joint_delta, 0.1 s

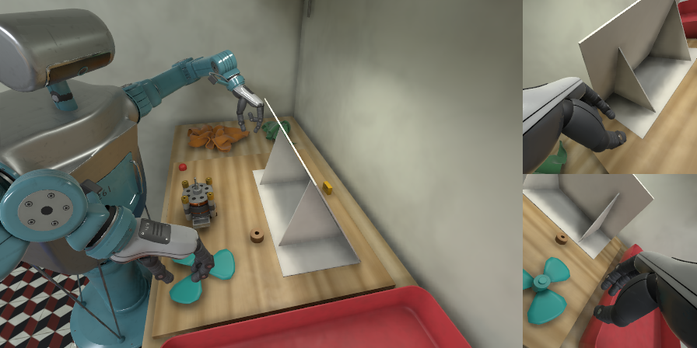R joints 111 71 -71 127 85 -77 35, 491 -249 166, 0 0 -100, 92 39 0, 27, tips 15 26 124, 24 68 125, 6 68 125. L joints 123 84 -87 126 90 -67 48, 490 292 167, -2 -30 -95, -100 5 0, 14, tips 15 -26 124, 15 -67 126, 7 -44 74. Torso joints 155. Base. Camera 659 -459 547, -14 79 -60, 98 17 1

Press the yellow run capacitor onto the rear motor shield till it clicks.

R499500500500499500500499t500500500i500499500m500500500 L480516495462531546467499t500499500i500501500m500501500 B500500500
